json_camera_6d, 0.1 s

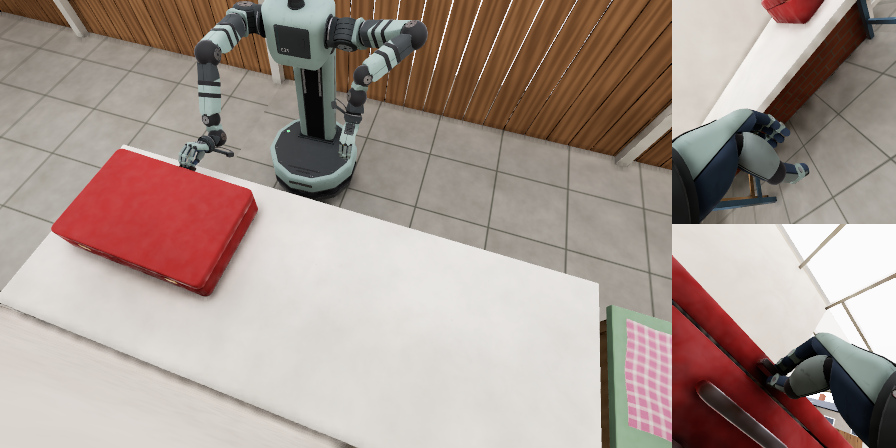R -519 -202 1236, -33 91 -24, -9 -29 -95, 5, tips 12 27 105, 16 44 106, 4 45 105, -11 45 102. L 34 -282 1344, 0 48 88, 27 -84 47, 44, tips 13 -11 104, 18 -68 105, 3 -68 105, -10 -68 102. Base. Camera 1082, 0 -48 -87
{"right": {"position": [-0.519, -0.202, 1.236], "rotation": [0.938, 0.296, -0.179, -0.092, -0.287, -0.954], "gripper": 0.005, "thumb": [0.012, 0.027, 0.105], "index": [0.016, 0.044, 0.106], "middle": [0.004, 0.045, 0.105], "ring": [-0.011, 0.045, 0.102]}, "left": {"position": [0.034, -0.282, 1.344], "rotation": [-0.964, -0.234, 0.126, 0.266, -0.843, 0.467], "gripper": 0.044, "thumb": [0.013, -0.011, 0.104], "index": [0.018, -0.068, 0.105], "middle": [0.003, -0.068, 0.105], "ring": [-0.010, -0.068, 0.102]}, "base": [0.000, 0.000, 0.000]}

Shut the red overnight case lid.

{"right": {"position": [-0.519, -0.202, 1.237], "rotation": [0.938, 0.297, -0.180, -0.094, -0.284, -0.954], "gripper": 0.000, "thumb": [0.017, 0.060, 0.089], "index": [0.016, 0.028, 0.099], "middle": [0.004, 0.041, 0.103], "ring": [-0.011, 0.042, 0.101]}, "left": {"position": [0.035, -0.282, 1.344], "rotation": [-0.964, -0.234, 0.127, 0.266, -0.843, 0.467], "gripper": 0.044, "thumb": [0.013, -0.011, 0.104], "index": [0.018, -0.068, 0.106], "middle": [0.003, -0.067, 0.105], "ring": [-0.010, -0.069, 0.102]}, "base": [0.000, 0.000, 0.000]}
